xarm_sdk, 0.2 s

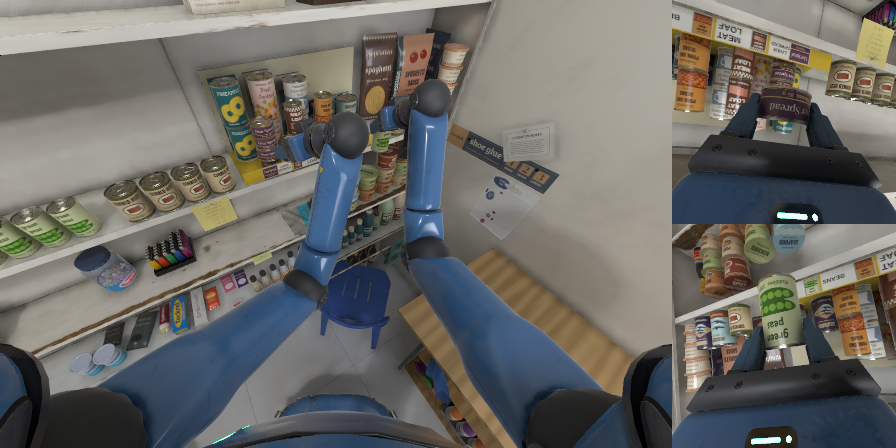R 768 -138 528, 76 22 -61, -27 96 0, 52. L 630 106 547, 67 56 -49, -65 76 0, 64. Base. Head 0 49. Camera 109 -3 856, 66 0 -75, 0 -100 0
right.set_servo_cartesian([767.8, -138.0, 528.3, 179.7, 52.2, -164.4])
right.set_gripper_position(470)
left.set_servo_cartesian([630.1, 106.0, 546.6, -179.9, 61.0, -139.7])
left.set_gripper_position(576)
base.move(0.0, 0.0, 0.0)
head.move(0.0, 48.8)

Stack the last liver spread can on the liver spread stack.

right.set_servo_cartesian([767.1, -135.7, 529.4, 179.8, 52.3, -164.3])
right.set_gripper_position(385)
left.set_servo_cartesian([629.5, 108.3, 547.0, -179.7, 60.9, -139.5])
left.set_gripper_position(490)
base.move(0.0, -0.1, 0.0)
